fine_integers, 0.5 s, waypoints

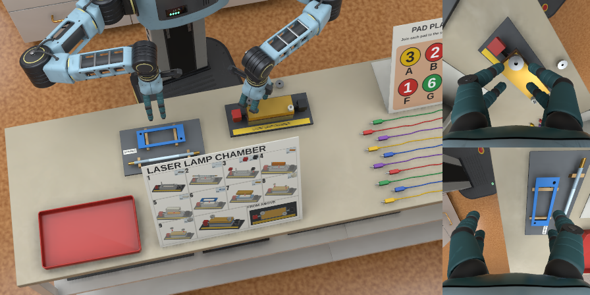R 348 -196 935, 1 0 -100, 98 -21 1, 112, tips 19 -66 131, 19 66 131, -19 66 131, -19 -66 131. L 459 80 911, 0 0 -100, -61 80 1, 36, tips 19 26 131, 19 -26 131, -19 -26 131, -19 26 131. Base. Camera 1239 -310 2625, -36 13 -92, 36 93 -1
34787,-19638,93460,24365,19775,85,11170,1857,-6595,13112,1857,6587,13114,-1857,6577,13119,-1857,-6577,13118,45942,8012,91093,10037,-29746,-90,3637,1893,2608,13082,1857,-2649,13131,-1857,-2560,13064,-1857,2597,13078,0,0,0

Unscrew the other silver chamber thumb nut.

34789,-19640,93460,24362,19773,81,11170,1857,-6583,13116,1857,6567,13123,-1857,6567,13122,-1857,-6567,13123,45946,8049,89002,9928,-29800,-47,3707,1893,2607,13085,1857,-2710,13089,-1857,-2532,13071,-1857,2510,13092,5,7,3
